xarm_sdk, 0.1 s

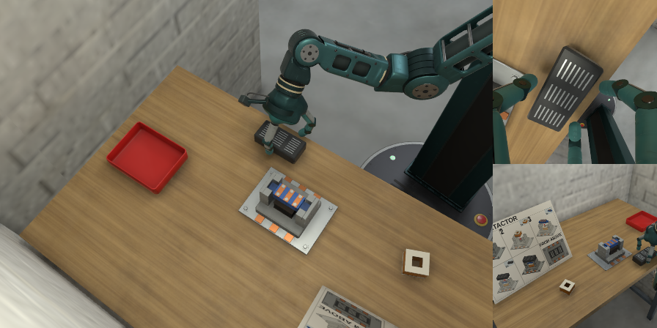R 422 -339 48, 2 0 -100, -99 -14 -1, 84, tips 0 -62 152, 39 22 152, -38 22 152. Base. Camera 882 36 1047, -30 -34 -89, -68 73 -5
arm.set_servo_cartesian([422.0, -339.0, 48.2, -179.1, -0.3, -81.9])
arm.set_gripper_position(482)
arm.move_thumb(0.0, -62.4, 152.5)
arm.move_index(38.5, 22.2, 152.5)
arm.move_middle(-37.8, 21.8, 151.9)
base.move(0.0, 0.0, 0.0)

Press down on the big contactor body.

arm.set_servo_cartesian([425.9, -334.4, 96.1, -179.2, -0.2, -81.9])
arm.set_gripper_position(571)
arm.move_thumb(0.0, -63.4, 152.5)
arm.move_index(45.5, 26.2, 152.5)
arm.move_middle(-44.8, 25.8, 153.0)
